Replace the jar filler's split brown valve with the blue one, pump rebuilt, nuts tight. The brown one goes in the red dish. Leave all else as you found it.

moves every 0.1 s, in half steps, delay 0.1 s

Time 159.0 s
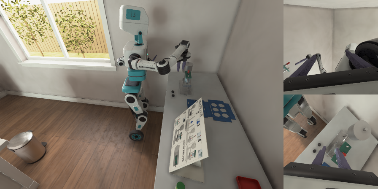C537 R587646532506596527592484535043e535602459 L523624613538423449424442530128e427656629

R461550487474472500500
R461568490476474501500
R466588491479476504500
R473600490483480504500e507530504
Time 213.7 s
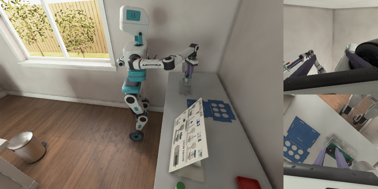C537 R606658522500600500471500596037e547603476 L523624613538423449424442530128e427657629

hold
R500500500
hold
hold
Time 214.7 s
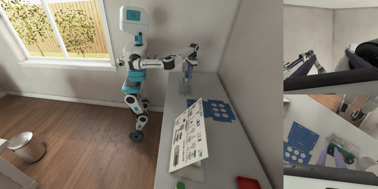C537 R606658522500600500506500600028e547602476 L523624613538423449424442530128e427657629

R500500500500608500500
R500500500500610500500
R500500500500610500500
R499500502500608500500
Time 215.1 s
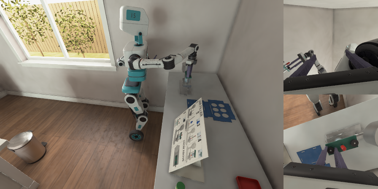C537 R606658522500600500578500563028e547602476 L523624613538423449424442530128e427657629

R499500502500608500500e499488502
R500500500500610500500
R500500500500610500500
R500500500500608500500
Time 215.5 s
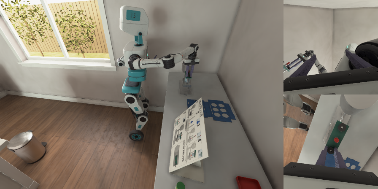C537 R606658522500600500599500485028e546600476 L523624613538423449424442530128e427657629

R500500500500608500500
R499500502500610500500
R500500500500610500500
R500500500500610500500
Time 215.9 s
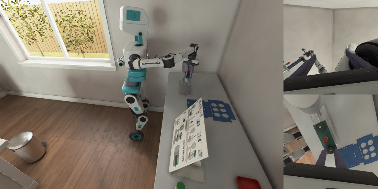C537 R606658522500600500556500417028e546599476 L523624613538423449424442530128e427657629

R500500500500610500500
R500500500500608500500e497488501
R500500500500608500500
R500500500500610500500
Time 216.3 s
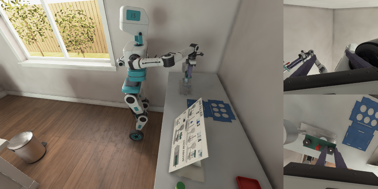C537 R606658522500600500476500403028e546597477 L523624613538423449424442530128e427657629

R500500500500610500500
R500500500500610500500
R500500500500608500500
R500500500500608500500
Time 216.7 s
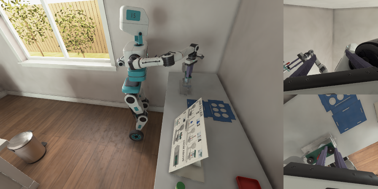C537 R606658522500600500412500452028e546596477 L523624613538423449424442530128e427657629

R500500500500610500500
R500500500500610500500e496486502
R500500500500602500510
R500500500500562500509
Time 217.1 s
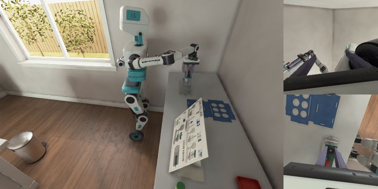C537 R606658522500600500403500522028e545594477 L523624613538423449424442530128e427657629

R500500500500522500500
hold
R500498500500492500500
R500498500500452500500
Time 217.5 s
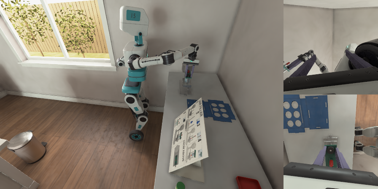C537 R606658522500600500408500540037e545593477 L523624613538423449424442530128e427657629

R500500500500412500500
R500502500500394500500
R500502500500392500500
R500500500500392500500
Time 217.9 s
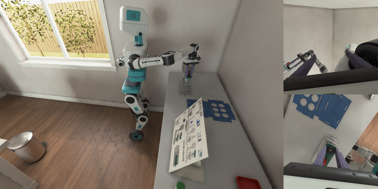C537 R606658522500600500403500476037e546595477 L523624613538423449424442530128e427657629

R500500500501390498500
R500500500501390498500
R500500500500392500500
R500500500500392500500
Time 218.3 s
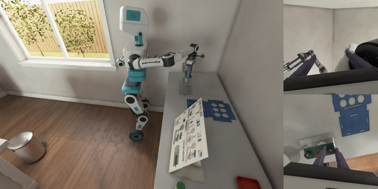C537 R606658522500600500453500412037e546597476 L523624613538423449424442530128e427657629

R500500500500390500500
R500500500500390500500e500500500
R500500500500392500500
R500500500500392500500
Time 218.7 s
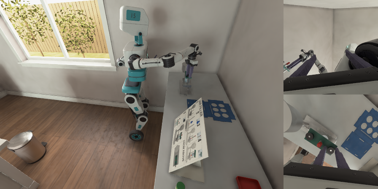C537 R606658522500600500533500406037e546598477 L523624613538423449424442530128e427657629

R500502500500390500500
R500500500500390500500
R500500500500392500500
R500500500500392500500
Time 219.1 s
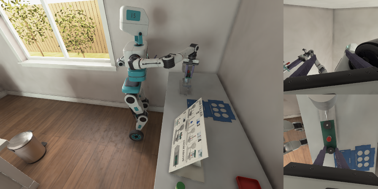C537 R606658522500600500596500471037e547600476 L523624613538423449424442530128e427657629

R500500500500390500500
R500500500500390500500
R500500500500392500500
R500500500500392500500
